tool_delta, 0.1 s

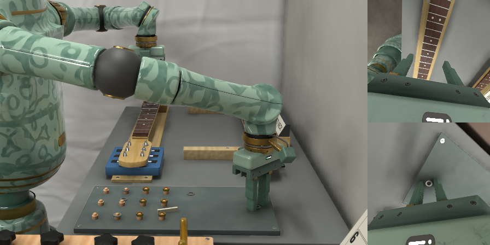R 151 457 931, 0 100 0, -74 0 -68, 26. L -116 328 1501, 0 100 0, 100 0 -3, 75. Base. Camera 469, 0 29 96, 100 1 0

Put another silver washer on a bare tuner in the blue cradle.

R500500502500500500474 L500500500 B500500500
